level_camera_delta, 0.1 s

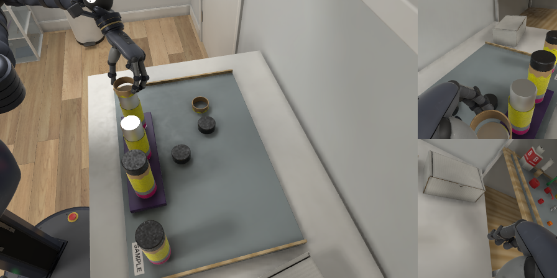R -158 519 -69, 0 100 0, 98 0 -22, 96, tips 15 -12 123, 21 106 124, 4 106 125, -13 107 122, -28 104 102. L -219 550 554, -19 87 -45, -92 -1 38, 53, tips 15 -13 124, 24 -80 126, 6 -81 125, -10 -43 56, -22 -42 51. Base. Camera 772, 2 83 56, 100 -2 0

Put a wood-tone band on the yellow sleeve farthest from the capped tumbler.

R500500500 L500516500500500501485t501487498i500507499m500507499r500501500l500500500 B500500500
